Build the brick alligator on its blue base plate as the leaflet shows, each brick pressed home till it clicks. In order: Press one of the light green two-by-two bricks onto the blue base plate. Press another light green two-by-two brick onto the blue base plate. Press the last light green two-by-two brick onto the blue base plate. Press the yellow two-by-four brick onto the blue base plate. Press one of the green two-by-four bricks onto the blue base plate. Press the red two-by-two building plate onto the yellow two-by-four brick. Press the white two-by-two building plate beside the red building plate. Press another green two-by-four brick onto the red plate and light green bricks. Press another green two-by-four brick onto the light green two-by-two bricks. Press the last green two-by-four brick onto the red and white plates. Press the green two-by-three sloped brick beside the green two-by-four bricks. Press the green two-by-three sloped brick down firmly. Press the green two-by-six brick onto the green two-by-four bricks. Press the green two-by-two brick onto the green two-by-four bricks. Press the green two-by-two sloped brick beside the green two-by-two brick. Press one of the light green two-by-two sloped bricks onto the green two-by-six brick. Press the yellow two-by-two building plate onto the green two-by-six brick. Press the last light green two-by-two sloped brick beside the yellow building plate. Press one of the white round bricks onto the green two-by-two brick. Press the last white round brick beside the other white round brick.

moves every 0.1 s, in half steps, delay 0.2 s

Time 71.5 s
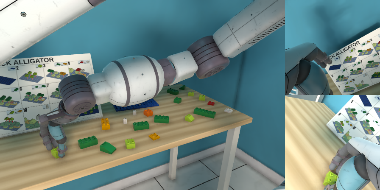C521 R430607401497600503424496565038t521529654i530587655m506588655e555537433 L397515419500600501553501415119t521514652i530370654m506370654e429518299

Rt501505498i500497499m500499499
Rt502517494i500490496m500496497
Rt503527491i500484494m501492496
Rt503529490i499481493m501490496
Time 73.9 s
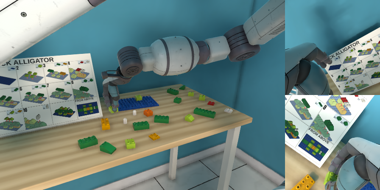C521 R470597467498600503449496586025t521536653i530581655m506582654e597529466 L397515419500600501553501415119t521514652i530370654m506370654e429518298

R526502611502514499500e518482515
R523504610503514501500e511482513
R522508604500514500500e506486513
R519508597500512500500e503488510
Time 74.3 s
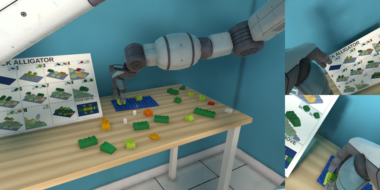C521 R476597490499600504458496591025t521536653i530581655m506582654e602525470 L397515419500600501553501415119t521514652i530370654m506370654e429518299

R517510583500510500500e497490505
R509518554e496498499
R504522526503504501500e494504496
R502522506
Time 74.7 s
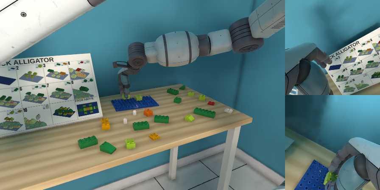C521 R480600510499600503466497594025t521536653i530581655m506582654e603522472 L397515419500600501553501415119t521514652i530370654m506370654e429518299

R501510502
hold
hold
hold
